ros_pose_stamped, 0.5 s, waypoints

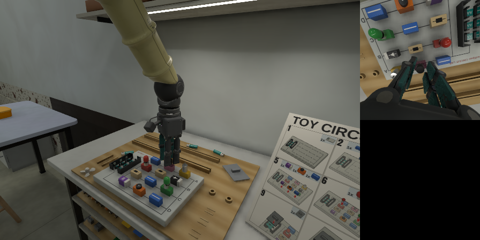R 724 -502 883, 0 1 -100, 84 54 0, 26. Camera 197 -602 1213, 93 12 -35, 13 -99 1
pose: {position: {x: 0.7244, y: -0.5016, z: 0.8831}, orientation: {x: -0.481, y: -0.877, z: -0.001, w: 0.003}}
gripper: {position: 0.0265}

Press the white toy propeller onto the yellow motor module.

pose: {position: {x: 0.7207, y: -0.4613, z: 0.9186}, orientation: {x: -0.481, y: -0.877, z: -0.001, w: 0.003}}
gripper: {position: 0.0495}
